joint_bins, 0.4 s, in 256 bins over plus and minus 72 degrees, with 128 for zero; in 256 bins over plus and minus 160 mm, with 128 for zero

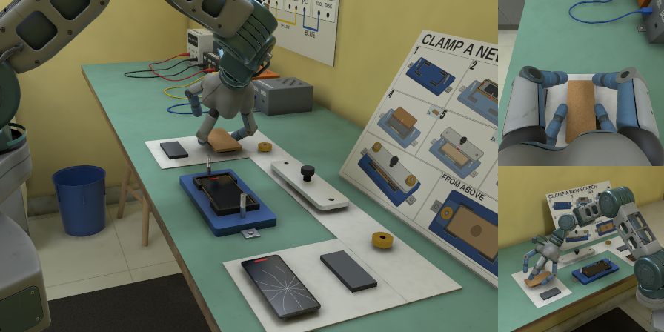R joints -40 63 44 88 -52 33 83, 658 156 50, 28 60 -75, 41 -78 -47, 75, tips 0 -44 156, 39 0 155, 0 50 157, -50 0 157. Torso joints 556. Base. Camera -73 -592 387, 69 61 -39, 67 -74 2

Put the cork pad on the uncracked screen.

131 143 112 144 120 138 120 96 128 129 128 128 128 128 128 128 128 128 128 128 128 128 128 128
